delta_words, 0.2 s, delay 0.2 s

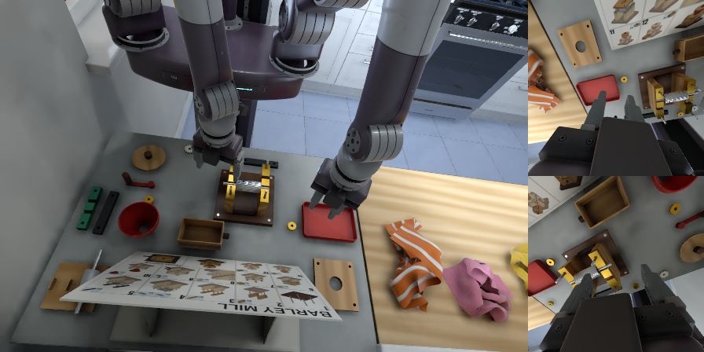R -30 548 378, 2 100 3, -94 1 33, 86. L 208 499 265, 0 100 0, -88 0 47, 36. Base. Camera 716, 12 83 55, 99 -15 0

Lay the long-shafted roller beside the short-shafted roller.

R left 92 up 13 near 24 tipaway 2 cw 17 tipright 1 L right 0
